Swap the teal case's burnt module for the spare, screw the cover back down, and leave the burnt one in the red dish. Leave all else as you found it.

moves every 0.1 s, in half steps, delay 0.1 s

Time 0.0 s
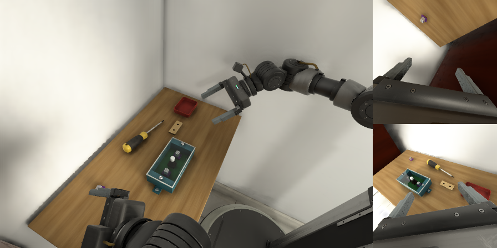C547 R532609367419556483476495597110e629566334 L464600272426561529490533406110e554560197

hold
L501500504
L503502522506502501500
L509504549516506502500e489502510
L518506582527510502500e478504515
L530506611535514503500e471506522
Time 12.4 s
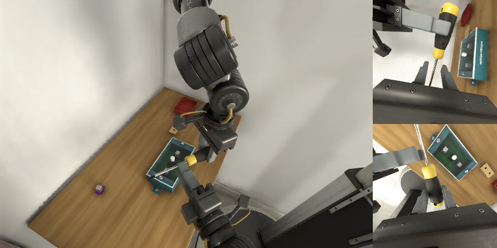C547 R527608320500600500453500588033e506518374 L509606310453500588500600500032e571562208

L490500516
hold
L500500502
hold
hold
L500500500500500500468
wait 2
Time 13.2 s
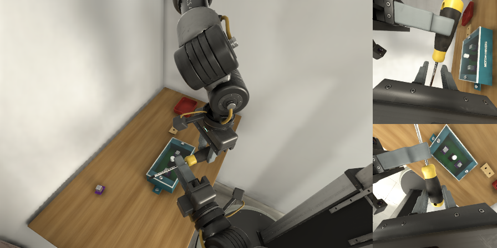C547 R527608320500600500453500588033e506518374 L507606313453500588500600500032e569561213

hold
hold
hold
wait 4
R500500500500500500519
hold
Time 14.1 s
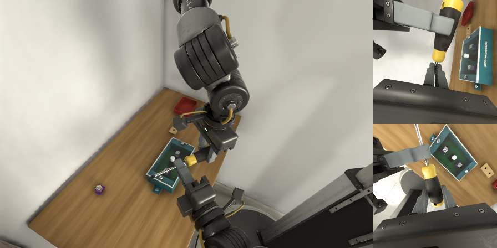C547 R527608320500600500453500588033e506518374 L507606313453500588500600500005e569561213

hold
hold
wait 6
R502498502
hold
hold
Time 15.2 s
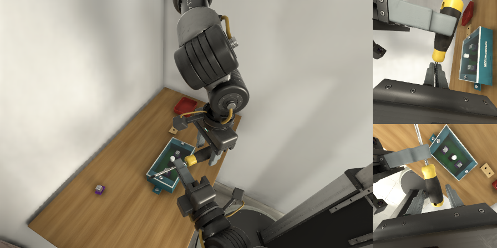C547 R527608320500600500453500588052e506518374 L507606313453500588500600500005e569561213

hold
R498488498500500500516e489482493 L502500500510498482500
R495474497e478466485 L502500500522498458500
R487460492500506500500e469452480 L500500500535500434500
R476450487500516500500e464438475 L500498500547500415500
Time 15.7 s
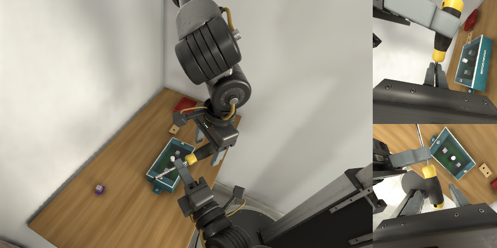C547 R526604320500600500453500588068e503514373 L507606313452500588520597511005e571562213

R463450479500536500500e468442474 L500498500551500406500
R456460474500556500500e472446474 L500500500551500406500
R447474471500570500500e476452471 L500500500550500408500
R443482470500578500500e484468476 L500500500548500412500
R452492472500580500500e494490483 L500500500539500430500
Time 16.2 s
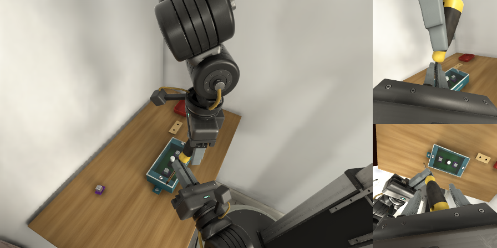C547 R515594314500600500498500600068e495500366 L507606313452500588582535545005e576564216

R465500481500580500492e499502492 L502498500528500452500
R482502490500582500500e502508500 L502500500515500476500
R495500497500580500486e503510504
R500500500500564500500e500502502
R500500502500546500460e495486495
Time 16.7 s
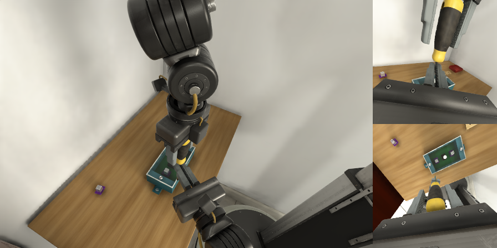C547 R508593310500600500566500575050e495500364 L507606313452500588588500548005e579564218

R500500500500524500460
R502500498500508500464
L500498502
hold
hold
hold
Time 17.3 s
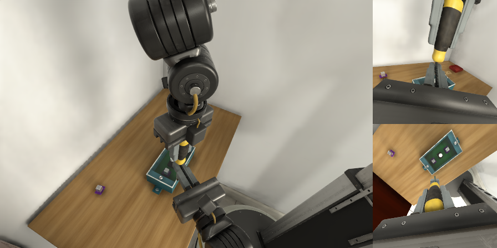C547 R508593311500600501577499563029e494498363 L507606313452500588588500548005e579564218

hold
R500500498 L500498502500500500523
hold
hold
hold
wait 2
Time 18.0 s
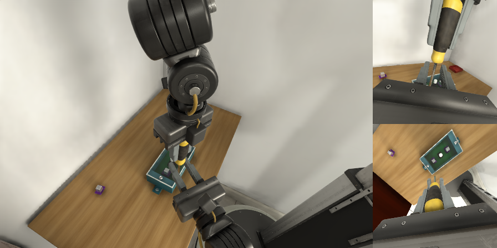C547 R508593310500600500577500564029e494498363 L507606313452500588588500548028e579564218

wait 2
L505500491
L511500480
R498500502500510500500 L519502465
R494500503500524500500 L526500452
R488500504500546500500e501498508 L530500443
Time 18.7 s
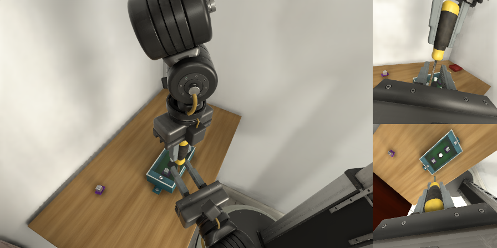C547 R508593311500600500579500562029e494498363 L509606309452500588588500548028e581565214

R485498506500566502500e502500512 L533500445
R479498509500582502500e504504516 L531500447
R477500511498592500500e507506519 L529500449
R477502509498596500500 L521498461
R477502509500594500500 L513500476
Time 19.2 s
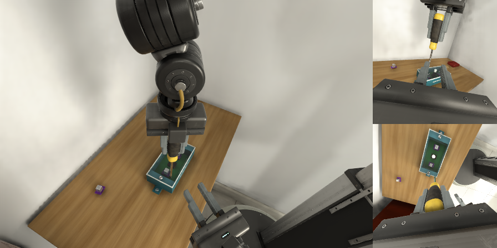C547 R504593313500600500600500502029e495499367 L517606294452500588588500548028e591565201

R477502509500592500500 L507500489500500500500
R479502509500584500500
R485504506500564500500e499494504
R491502505500542500500e494482499
R496500501500520500500e494482499
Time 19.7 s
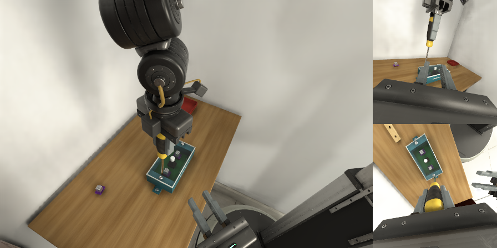C547 R498594315500600500573500431029e497501370 L519606291452500588588500548028e593565198

hold
R500500500
R500500500500500500500
hold
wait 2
R502506502
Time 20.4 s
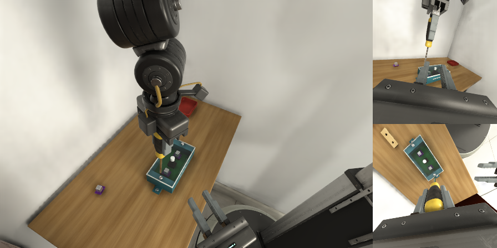C547 R497595315500600500566500425029e496499369 L519606291452500588588500548028e593565198

R501512504500502500500
R501516504
R500516502500504500500
R500518502
R500518500500492500500
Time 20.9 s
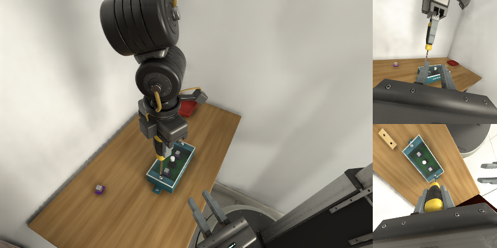C547 R497598316500600500564500423029e497501369 L519606291452500588588500548028e593565198

R500510500500450500500
R498502502500408500500
R498502502500388500500e491478493
R496500501500384500500
R496500501500384500500
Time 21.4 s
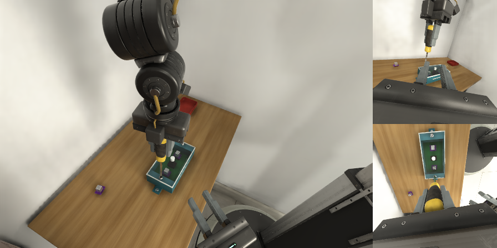C547 R497600316500600500598500481029e496500369 L519606291452500588588500548028e593565198

R496500499500382500500e490478485
R498500498500384502500
R498500498500382502500
R497500496500382500500e489474481
R497500496500392500500
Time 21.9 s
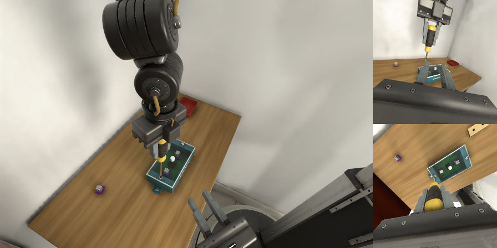C547 R496600316500600500562500579029e494494365 L519606291452500588588500548028e593565198

R498500498500432500500
R498500500498476500500
hold
R500500500
R500500498500500502500
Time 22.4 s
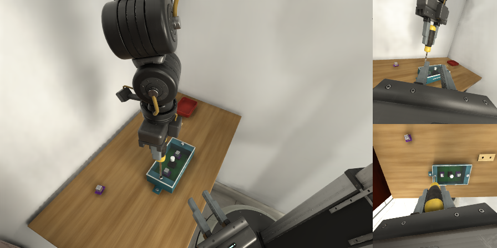C547 R496600316501600500525500597029e492491363 L519606291452500588588500548028e593565198

hold
hold
hold
hold
R500500500498452500500e503504506
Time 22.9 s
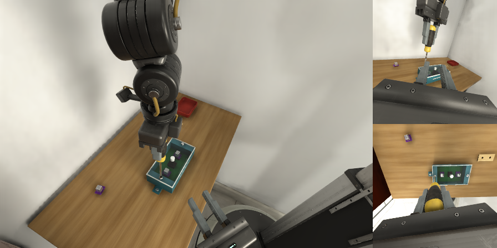C547 R496600315500600500525500597029e492491362 L519606291452500588588500548028e593565198

R502500498498404500500
R502500498500384500500e500502502
R502500498500382500500
R502500498500384500500e500502502
R504500497500382500500
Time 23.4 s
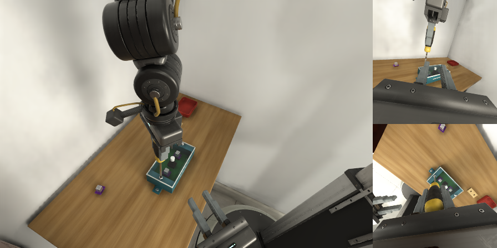C547 R496600315500600500440500580029e492491362 L519606291452500588588500548028e593565198

R504500499500382500500e502506500
R504500499500382500500
R502500500500382500500e503506504
R502500500500382500500
R502500500500384500500e500500500
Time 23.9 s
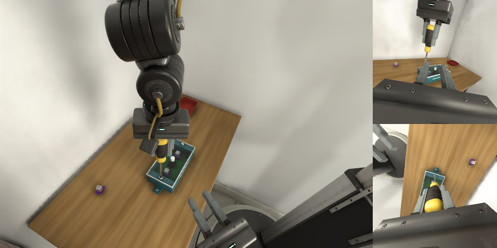C547 R497600315500600500402500483029e492491362 L519606291452500588588500548028e593565198

R502500500500384500500e500500498
R502500502500382500500
R502498502500394500500
R502492500500450500500
R500484498502516500500
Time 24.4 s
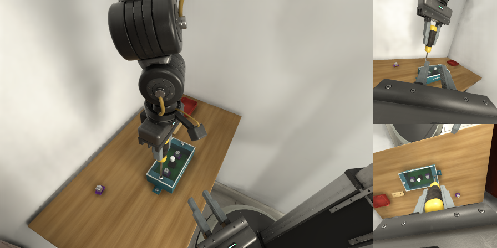C547 R498600315500600499461499408029e492489361 L519606291452500588588500548028e593565198

R498488498500572500500
R498496500500604500500
R500500500500616500500
R498498500500618500500
R496500501500618500500
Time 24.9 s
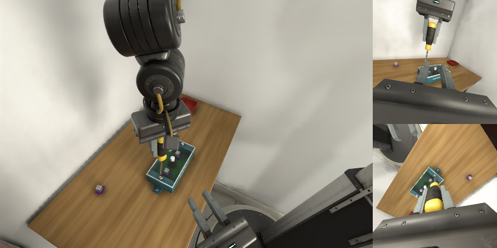C547 R497598315500600500407500463029e493491363 L519606291452500588588500548028e593565198

R496500501500618500500
R498500500498620500500
R500500500498620500500e508518511
R498500502500618500500
R498498502500620500500e505510505
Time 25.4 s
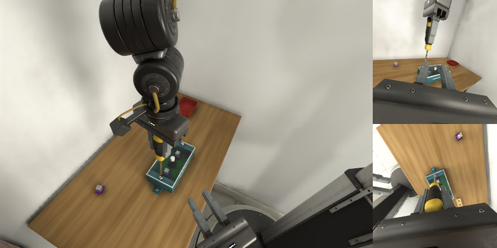C547 R497598315500600499426500567029e495497368 L519606291452500588588500548028e593565198

R500498502500620500500
R500500502500620500500
R503500504500620500500e507516507
R500500502500618500500
R500500502500618500500
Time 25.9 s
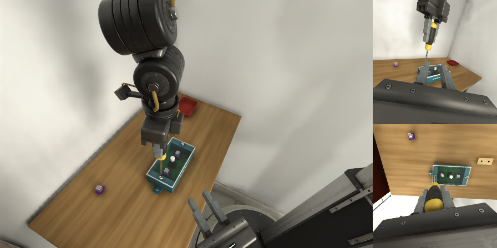C547 R496598316500600500528501596029e497501370 L519606291452500588588500548028e593565198

R502500502500622500500
R504500501500620500500e500500502
R502500502500618500500
R502498500500618498500e498496500
R504500499500616498500e498494498
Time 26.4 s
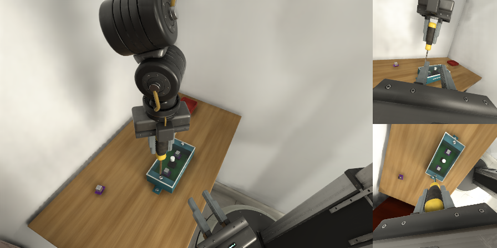C547 R497598316500600500599500517029e499504371 L519606291452500588588500548028e593565198

R502506500500602500500
R502514498500572500500
R500512500500496500500
R500504500500422500500e491484495
R498500500500386500500
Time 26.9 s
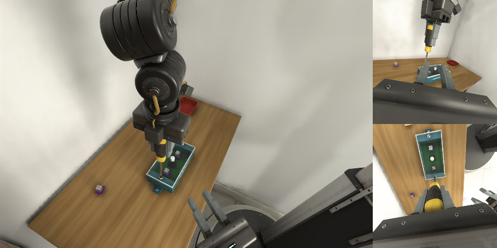C547 R497600316500600500596500471029e499506371 L519606291452500588588500548028e593565198

R498500500500380500500
R498500500500380500500
R498500498500380500500
R498500498500380500500
R500500498500380500500
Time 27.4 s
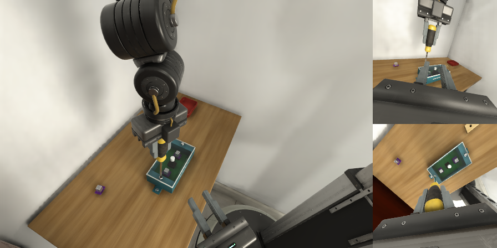C547 R497600316500600500568500574029e497501369 L519606291452500588588500548028e593565198

R499500496500380500500
R499500496500382500500
R500500498500382500500e490476483
R502500498500380500500
R502500498500378500500
